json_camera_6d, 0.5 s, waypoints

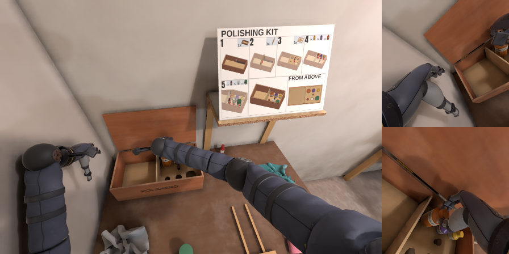R -133 132 817, 9 66 74, -17 -72 67, 19, tips 15 29 124, 24 64 125, 6 63 125, -10 43 56, -22 41 51. L -381 145 613, 0 72 70, 17 69 -71, 96, tips 15 12 123, 21 -106 124, 4 -106 125, -13 -107 122, -28 -104 102. Base. Head -10 44. Camera 808, 0 -72 -70
{"right": {"position": [-0.133, 0.132, 0.817], "rotation": [-0.982, 0.185, -0.049, -0.170, -0.724, 0.668], "gripper": 0.019, "thumb": [0.015, 0.029, 0.124], "index": [0.024, 0.064, 0.125], "middle": [0.006, 0.063, 0.125], "ring": [-0.010, 0.043, 0.056], "little": [-0.022, 0.041, 0.051]}, "left": {"position": [-0.381, 0.145, 0.613], "rotation": [0.986, -0.115, 0.118, 0.165, 0.686, -0.708], "gripper": 0.096, "thumb": [0.015, 0.012, 0.123], "index": [0.021, -0.106, 0.124], "middle": [0.004, -0.106, 0.125], "ring": [-0.013, -0.107, 0.122], "little": [-0.028, -0.104, 0.102]}, "base": [0.000, 0.000, 0.000], "head": [-0.166, 0.770]}

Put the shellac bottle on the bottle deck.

{"right": {"position": [-0.134, 0.134, 0.819], "rotation": [-0.982, 0.184, -0.050, -0.170, -0.724, 0.668], "gripper": 0.004, "thumb": [0.017, 0.050, 0.117], "index": [0.022, 0.051, 0.120], "middle": [0.006, 0.052, 0.120], "ring": [-0.010, 0.043, 0.055], "little": [-0.021, 0.041, 0.051]}, "left": {"position": [-0.381, 0.145, 0.612], "rotation": [0.986, -0.115, 0.119, 0.165, 0.686, -0.708], "gripper": 0.096, "thumb": [0.015, 0.012, 0.123], "index": [0.021, -0.106, 0.124], "middle": [0.004, -0.106, 0.125], "ring": [-0.013, -0.107, 0.122], "little": [-0.028, -0.104, 0.102]}, "base": [0.000, 0.000, 0.000], "head": [-0.166, 0.770]}
